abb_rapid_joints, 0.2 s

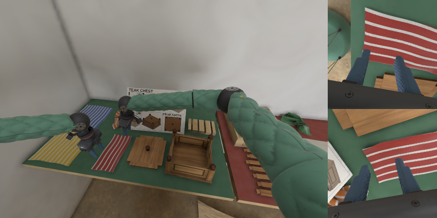R joints 80 16 -96 91 79 -72 6, 770 139 107, 5 13 -99, -94 35 0, 42. L joints 92 60 -114 119 85 -65 -50, 635 277 108, -3 -13 -99, 95 -32 1, 40. Torso joints 750. Camera 151 -6 724, 79 -10 -60, -13 -99 0
T_ROB_R: MoveAbsJ [80.1,16.3,-96.5,90.5,79.1,-72.4,6.4], vmax, fine, tool0;
T_ROB_R: g_MoveTo 42.2;
T_ROB_L: MoveAbsJ [91.8,59.9,-113.5,119.2,84.9,-64.5,-49.5], vmax, fine, tool0;
T_ROB_L: g_MoveTo 40.2;
Set_torso [750.1];

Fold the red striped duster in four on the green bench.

T_ROB_R: MoveAbsJ [79.6,15.4,-97.6,93.5,77.4,-72.2,10.0], vmax, fine, tool0;
T_ROB_L: MoveAbsJ [91.8,56.7,-114.1,113.5,87.6,-63.4,-53.9], vmax, fine, tool0;
T_ROB_L: g_MoveTo 43.2;
